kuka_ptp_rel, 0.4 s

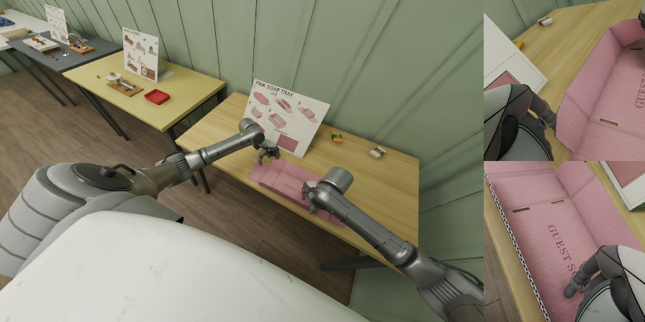R joints 33 34 -62 112 36 -84 46, 483 -100 833, -38 -17 -91, 82 40 -41, 44, tips 12 8 134, 16 89 134, 7 47 80, -11 43 72. L joints 29 29 -34 91 57 -67 -4, 613 132 840, -23 -13 -96, -69 72 7, 47, tips 12 -8 133, 16 -94 134, 7 -47 81, -11 -43 72. Torso joints 834. Base. Camera 115 34 1523, 52 27 -81, 46 -89 0

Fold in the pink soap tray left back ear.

R: PTP_REL {A1 0.05, A2 0.01, A3 0.05, A4 0.00, A5 0.10, A6 -0.04, A7 -0.03}
R: GRIP(61.1)
R: SET_thumb({thumb_x -0.4, thumb_y 0.2, thumb_z -1.1})
L: PTP_REL {A1 -3.75, A2 -1.07, A3 0.37, A4 8.88, A5 -4.41, A6 -0.99, A7 4.65}
L: GRIP(46.3)
